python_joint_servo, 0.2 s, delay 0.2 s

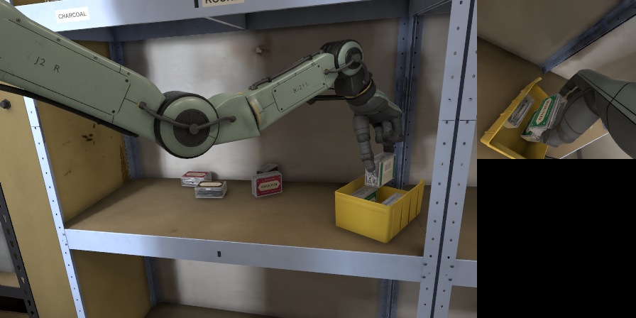R joints 49 51 59 -2 -71 -22, 602 -609 157, -15 -21 -97, 84 -54 -1, 56, tips 19 4 149, 19 105 150, 8 54 76, -13 52 68. Torso joints 543. Camera -187 -482 397, 92 25 -29, 24 -97 -6
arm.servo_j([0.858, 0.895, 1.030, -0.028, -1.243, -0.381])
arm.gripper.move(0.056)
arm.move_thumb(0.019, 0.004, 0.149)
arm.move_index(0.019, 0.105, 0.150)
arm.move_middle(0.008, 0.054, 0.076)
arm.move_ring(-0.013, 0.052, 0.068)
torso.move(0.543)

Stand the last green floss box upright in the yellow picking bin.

arm.servo_j([0.857, 0.876, 1.019, -0.027, -1.203, -0.380])
arm.gripper.move(0.041)
arm.move_thumb(0.019, 0.016, 0.149)
arm.move_index(0.021, 0.093, 0.150)
arm.move_middle(0.008, 0.053, 0.076)
